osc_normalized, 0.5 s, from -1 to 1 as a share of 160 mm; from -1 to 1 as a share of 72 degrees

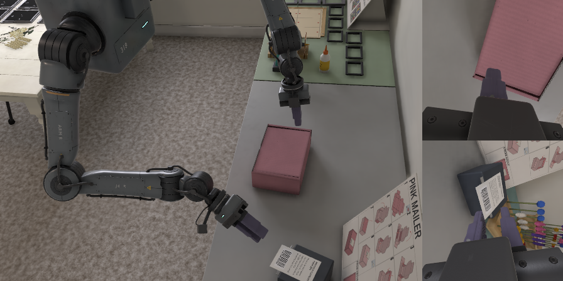R 565 -344 132, 86 -18 -47, 46 -10 88, 26. L 565 113 147, 18 -13 -97, -97 -19 -16, 0. Base. Camera 779 -989 1131, -32 65 -68, 93 35 -10

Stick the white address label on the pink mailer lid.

[0.025, -0.012, -0.051, -0.016, -0.052, 0.003, 0.45, -0.006, 0.000, 0.002, -0.002, 0.001, -0.005, 1.00, 0.000, 0.000, 0.000]
